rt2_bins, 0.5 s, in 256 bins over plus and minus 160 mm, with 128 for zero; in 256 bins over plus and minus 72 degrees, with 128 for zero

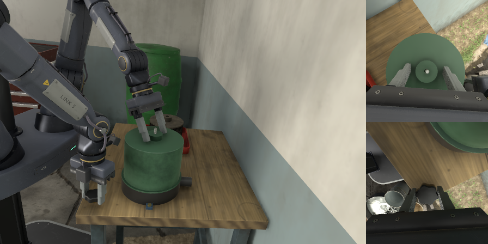R 369 -117 36, 0 0 -100, 99 -14 0, 44. L 488 35 194, 43 -16 -89, -36 -93 0, 70. Base. Camera 692 -620 526, -17 91 -38, 97 23 12

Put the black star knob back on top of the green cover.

0 129 128 217 128 128 128 177 128 127 137 128 127 128 92 128 128 128
